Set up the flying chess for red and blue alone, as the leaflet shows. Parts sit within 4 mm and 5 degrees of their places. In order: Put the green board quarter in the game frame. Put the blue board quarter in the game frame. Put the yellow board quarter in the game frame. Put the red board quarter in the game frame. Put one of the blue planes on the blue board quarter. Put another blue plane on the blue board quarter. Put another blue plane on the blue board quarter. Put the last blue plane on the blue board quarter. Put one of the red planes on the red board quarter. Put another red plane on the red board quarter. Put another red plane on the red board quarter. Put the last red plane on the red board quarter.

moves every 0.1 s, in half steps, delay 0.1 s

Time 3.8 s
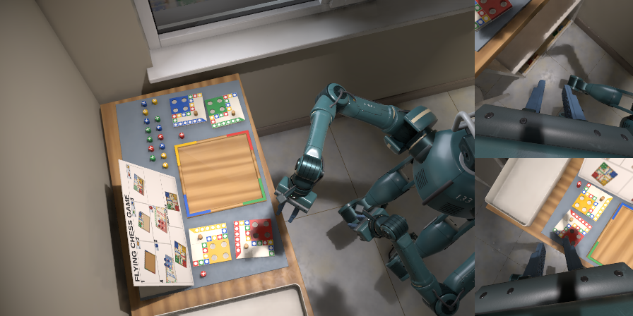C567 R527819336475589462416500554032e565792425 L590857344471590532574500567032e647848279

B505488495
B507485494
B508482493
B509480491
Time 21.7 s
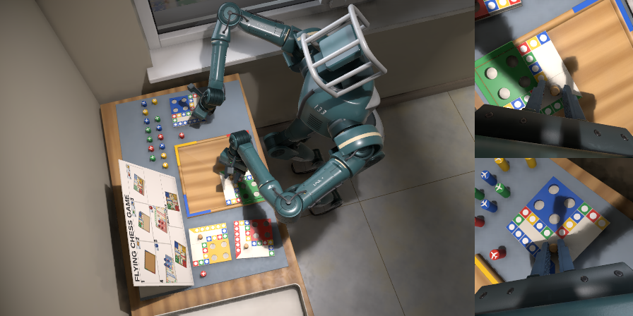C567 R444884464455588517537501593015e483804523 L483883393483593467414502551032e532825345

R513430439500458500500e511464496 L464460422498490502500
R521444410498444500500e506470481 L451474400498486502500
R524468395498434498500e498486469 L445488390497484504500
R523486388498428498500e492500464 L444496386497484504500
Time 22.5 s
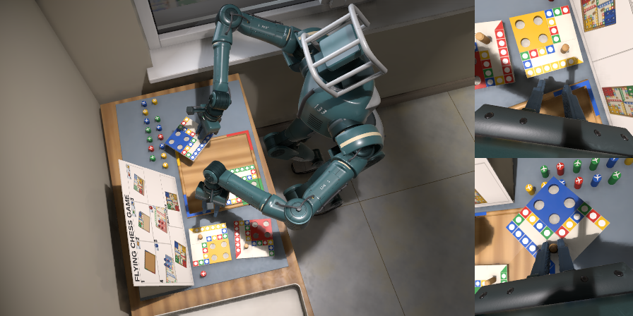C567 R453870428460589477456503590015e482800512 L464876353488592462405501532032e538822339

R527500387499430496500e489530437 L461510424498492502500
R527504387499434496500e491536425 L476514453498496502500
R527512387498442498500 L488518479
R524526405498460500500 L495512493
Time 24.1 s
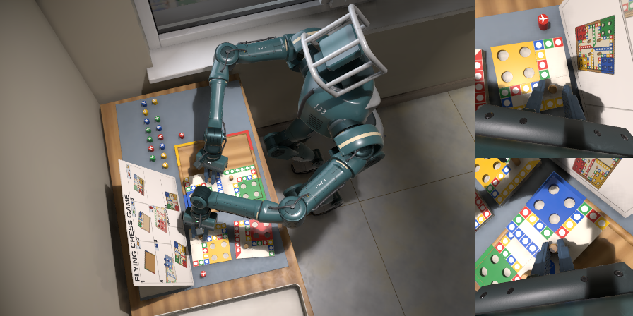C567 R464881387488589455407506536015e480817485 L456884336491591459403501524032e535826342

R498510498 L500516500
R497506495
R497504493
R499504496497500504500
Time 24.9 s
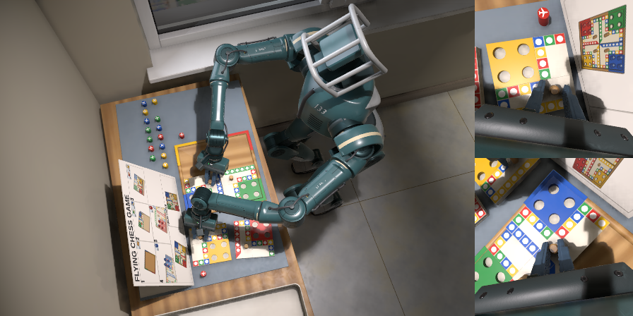C567 R464884386484587454407502536015e480817484 L456887336491591459403502524032e534828342

R500506498
hold
hold
hold
R498502498500500500517 L500500500500500500468
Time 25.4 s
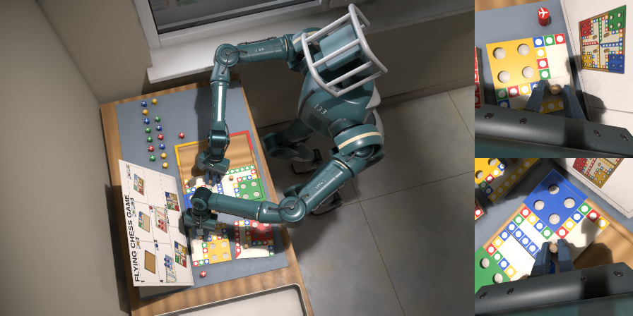C567 R464885386483587454407501536015e480817484 L456887336491591459403502524032e534828342

hold
hold
hold
hold
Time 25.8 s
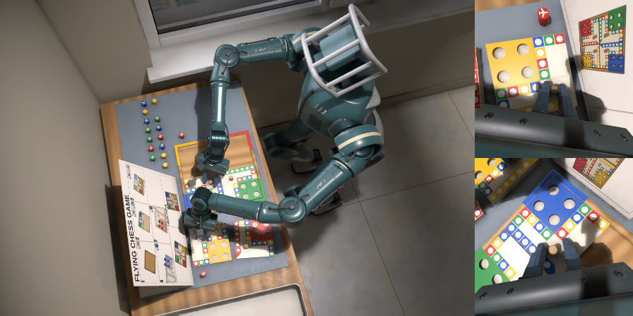C567 R463885386483587454407500536032e480818484 L456887336491591459403502524015e535828342

hold
R500490502 L500490500500502500500
R500472502 L500474500500506500500
R501442508500506500500 L499448508500522500500
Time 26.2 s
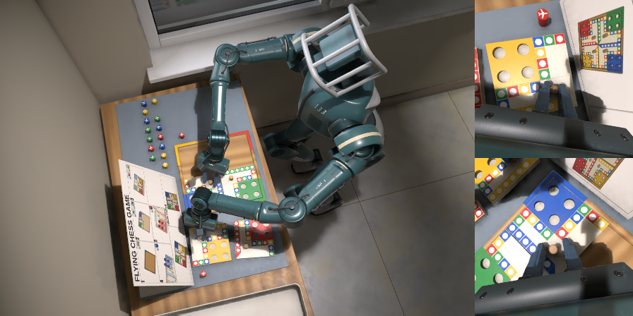C567 R463882386483587454407501536032e480816484 L456885336490591459404501526015e535827342

R498410520502512500500 L499424518500550500500
R496396542504516499500 L500420535502572500500
R493400570504522499500e509430561 L501432551502582500500
R491416594505524497500e512436579 L500450565502584500500
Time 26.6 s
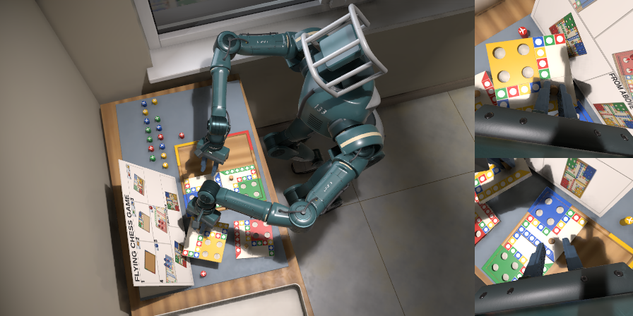C567 R462861395477588458412500547032e481803493 L456869343472591470428501569015e543820335

R489434612505526497500 L501466573502586498500
R488446620505526497500 L502480578500588498500
R488452622505524497500 L502490578500588500500
R489458614505520497500 L504496576500588500500e507502495
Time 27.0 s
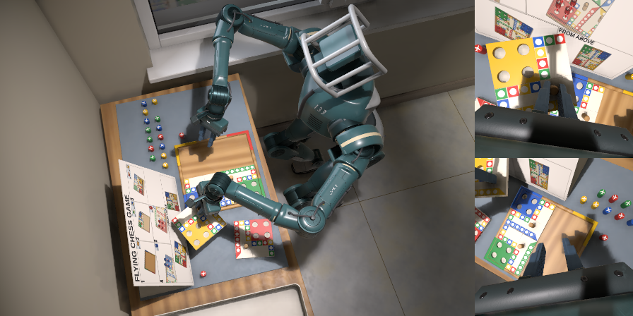C567 R460849417472589464421500561032e484796509 L456864358461592491478500598015e546820332

R492466598503516496500 L505498574500588498500
R494474574503512496500 L503498574500588498500
R495484548502508498500 L502498576500590498500
R498492524 L505498574498588500500
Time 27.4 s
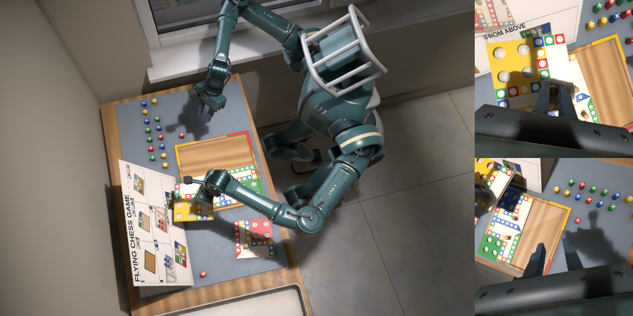C567 R459842437470590469429500570032e489794529 L457863377468592521552499585015e544822334

R498498510 L507498574498588500500
L506500576498588498500
L505504580498586500500
L507514585498584500500
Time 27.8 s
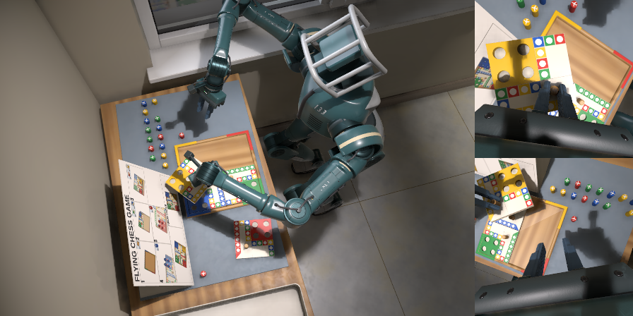C567 R458841439470590469429500570032e489794530 L459863392487593535591497542015e536823340

L507528585498584500500
L505548570498568502500
L503564547498542502500
L502560525500520502500
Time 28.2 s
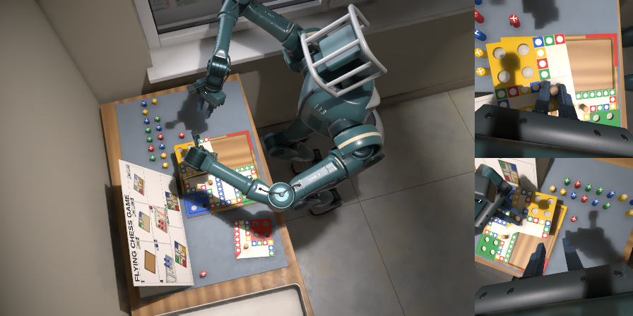C567 R458841439470590470429500570032e489794530 L461872409507593535599497487015e525827355

L500546510500508500500
L500526502
hold
hold
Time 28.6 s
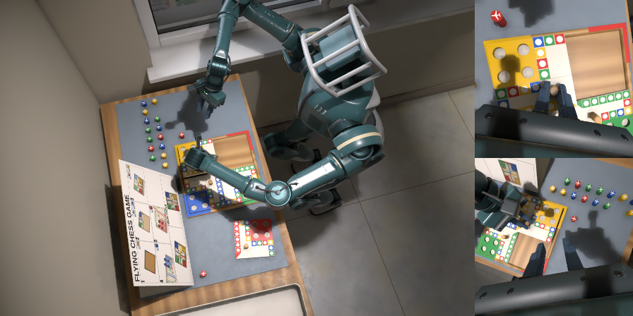C567 R458841439470590470429500570032e489794529 L461880411510593535598497481015e523832358

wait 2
L500508500
L500516500498502500500
L500518500
L500512502
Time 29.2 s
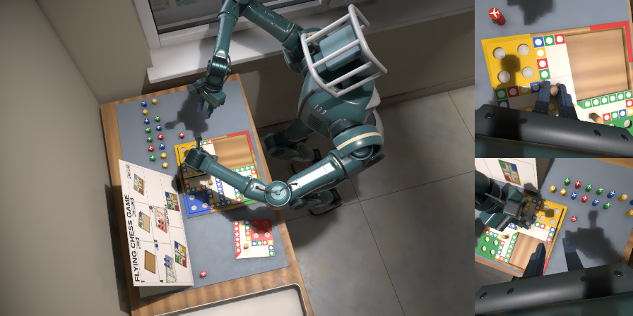C567 R458841439470590469429500570032e489794530 L461882411510593534598496480015e523833359

L495506503
L493502503
L496504501504500501500
L498508500508500503500
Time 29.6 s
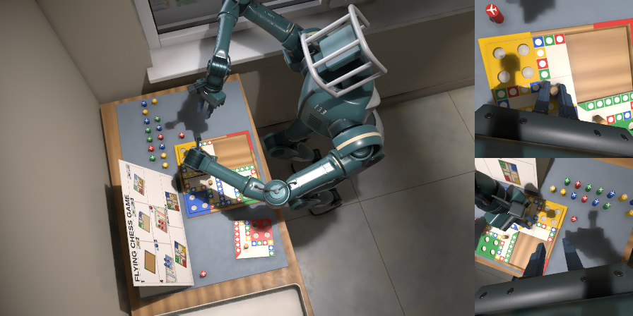C567 R458841439470590469429500570032e489794529 L460884411510593534598496480015e523834359

L498508500508500503500
L498508500508500501500
L498506500
L498506500504500501500
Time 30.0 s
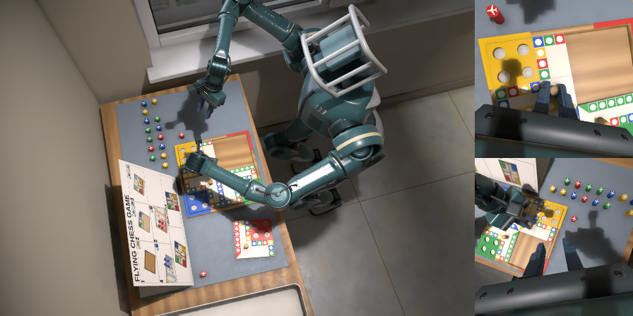C567 R458841439470590469429500570032e489794530 L460886411509591540598499480015e524836358

hold
hold
hold
L498500500500500500517
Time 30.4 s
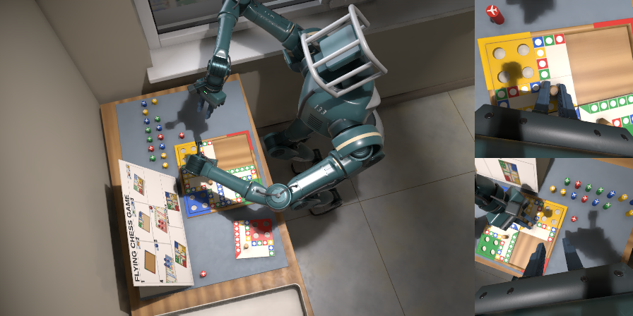C567 R458841439470590469429500570032e489794530 L460886411509591541598499480015e524836357

hold
L500500500
hold
L502490498500498500500
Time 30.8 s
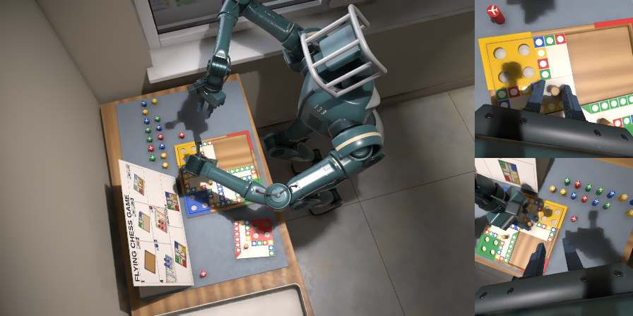C567 R458841439470590469429500570032e489794530 L460886411509591541598499480032e524836358

L502472498500496500500
L510458477500486500500
L528456438500468500500
L542466406500452500500
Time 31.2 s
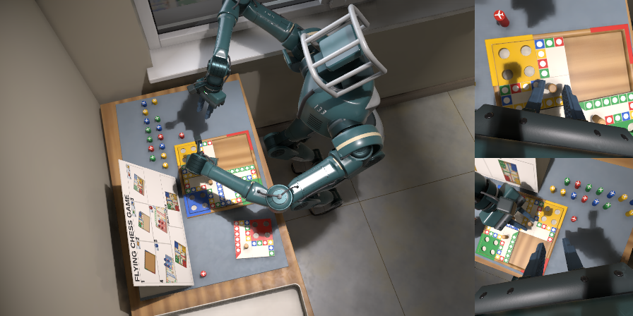C567 R458841439470590469429500570032e489794530 L461881409507591541599499485032e526834354

L550480393502440500500e597488396
L550494393502436498500
L551500391502432498500
L549502391502430500500
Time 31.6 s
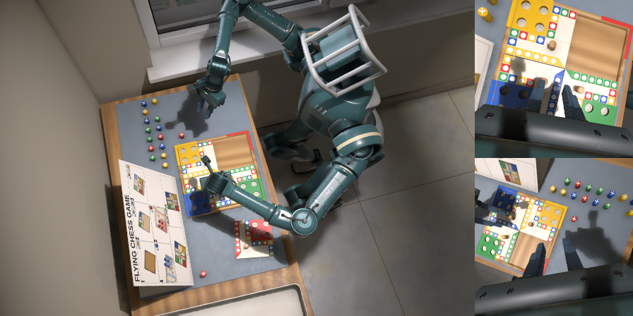C567 R458841439470590469429500570032e489794530 L472876383486591539594500534032e552831328

L549500391500428500500
L549500391500428498500
L549500391502430498500
L551502387502430500500
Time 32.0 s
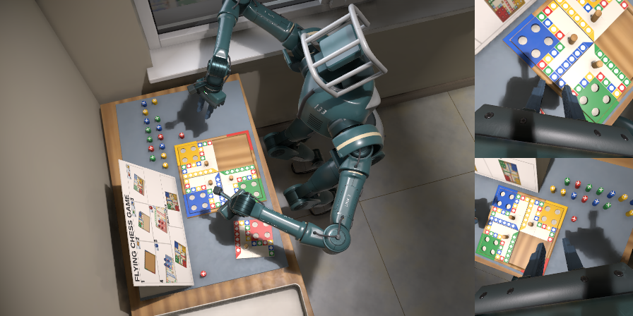C567 R458841439470590469429500570032e489794530 L481876362469591528567500574032e570830321

L551502387500434500500
L548506393500442498500
L544510406500454498500
L531516432500470500500
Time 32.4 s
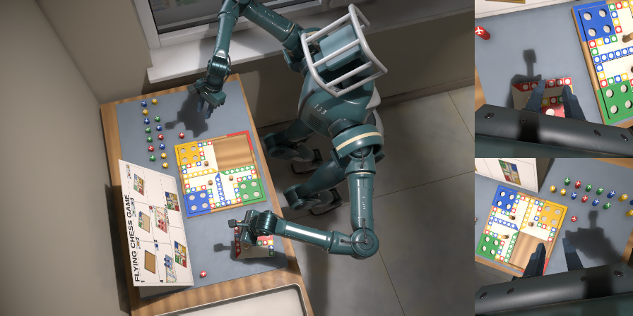C567 R458841439470590469429500570032e489794530 L493877335459591509519499598032e592829317

L517522464498484500500
L506520487
L501508496500498500500
hold
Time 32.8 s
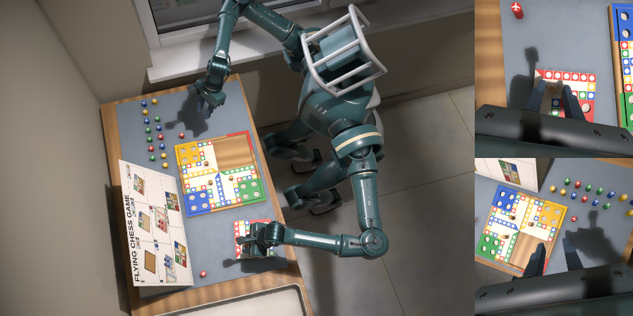C567 R458841439470590469429500570032e489794530 L496880328458591503508500600032e595830318

L500500500
hold
L502504502
L501512504498500498500
L501522504
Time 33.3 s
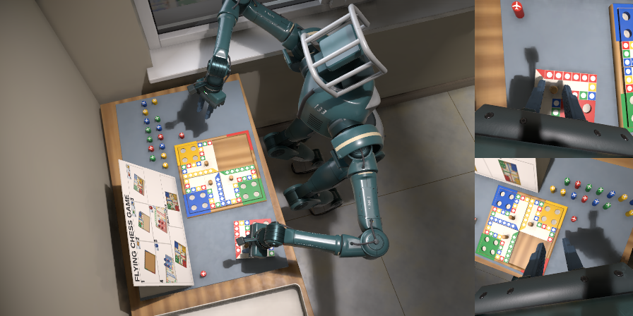C567 R458841439470590469429500570032e489794530 L497881328458591503508500600032e595830318

L501528504498502498500
L502526500
L500518500
L500510500
